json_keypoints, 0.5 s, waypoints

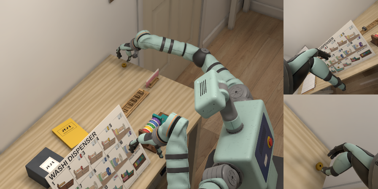R 776 -436 55, 14 -4 -99, 96 -25 14, 36, tips 13 15 104, 20 64 105, 5 64 105. L 404 299 317, 0 0 -100, -100 0 0, 81, tips 13 10 103, 18 -89 104, 3 -90 105. Base. Camera 92 1209 1533, 24 -67 -70, -95 -32 -1
{"right": {"points": [760.1, -431.8, 173.3, 749.6, -429.4, 50.6, 803.2, -443.2, 58.5], "thumb": [13.0, 15.3, 104.0], "index": [19.7, 63.5, 105.4], "middle": [5.4, 64.0, 104.9]}, "left": {"points": [404.5, 299.0, 436.8, 354.0, 298.7, 316.9, 454.6, 298.8, 316.7], "thumb": [12.7, 10.4, 103.3], "index": [17.8, -89.1, 104.3], "middle": [3.4, -89.5, 105.2]}, "base": [0.0, 0.0, 0.000]}

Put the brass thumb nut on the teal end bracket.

{"right": {"points": [761.4, -430.7, 133.1, 750.8, -428.2, 10.4, 804.5, -442.0, 18.2], "thumb": [13.2, 15.2, 104.0], "index": [19.7, 63.3, 105.9]}, "base": [0.0, -0.1, 0.000]}
